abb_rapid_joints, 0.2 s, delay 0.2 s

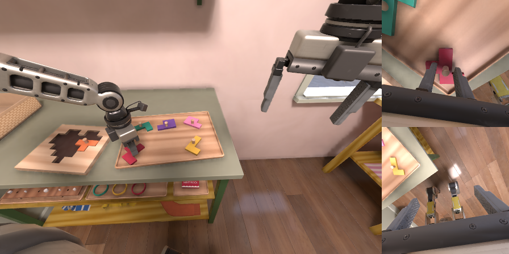R joints 119 32 -92 101 -63 98 -109, 391 -99 1093, 0 0 -100, 0 -100 0, 110. L joints -48 118 24 118 95 -58 11, 362 327 850, 0 0 -100, -54 -84 0, 34. Torso joints 372. Base. Camera 119 26 1251, 70 23 -68, 31 -95 0
T_ROB_R: MoveAbsJ [119.0,31.7,-92.1,101.1,-63.1,98.0,-109.1], vmax, fine, tool0;
T_ROB_R: g_MoveTo 110.0;
T_ROB_L: MoveAbsJ [-47.8,117.8,24.0,118.1,95.0,-57.8,10.9], vmax, fine, tool0;
T_ROB_L: g_MoveTo 33.8;
Set_torso [372.3];
Set_base [0.0,0.0,0.0];

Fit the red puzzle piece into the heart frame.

T_ROB_L: MoveAbsJ [-47.2,117.6,24.0,118.2,95.2,-58.2,10.7], vmax, fine, tool0;
T_ROB_L: g_MoveTo 9.9;
